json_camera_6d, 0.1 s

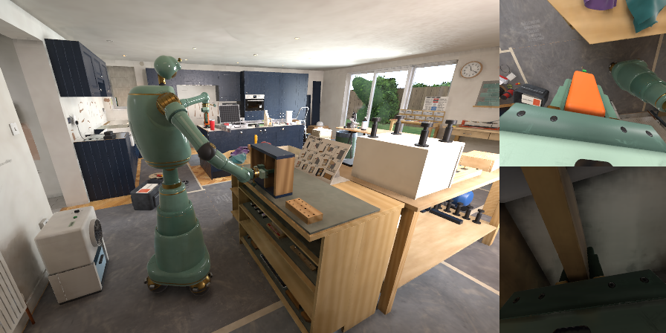R 154 20 1307, 91 -14 39, -42 -29 86, 18. L -413 -449 2011, 2 95 32, 8 32 -94, 42. Base. Camera 1431, -1 -95 -32
{"right": {"position": [0.154, 0.020, 1.307], "rotation": [0.007, 0.947, 0.322, -0.418, -0.290, 0.861], "gripper": 0.018}, "left": {"position": [-0.413, -0.449, 2.011], "rotation": [0.997, -0.045, 0.066, 0.077, 0.321, -0.944], "gripper": 0.042}, "base": [0.000, 0.000, 0.000]}

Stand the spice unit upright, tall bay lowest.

{"right": {"position": [0.153, 0.017, 1.308], "rotation": [0.016, 0.949, 0.314, -0.418, -0.279, 0.864], "gripper": 0.000}, "left": {"position": [-0.413, -0.450, 2.010], "rotation": [0.997, -0.045, 0.066, 0.077, 0.321, -0.944], "gripper": 0.032}, "base": [0.000, 0.000, 0.000]}
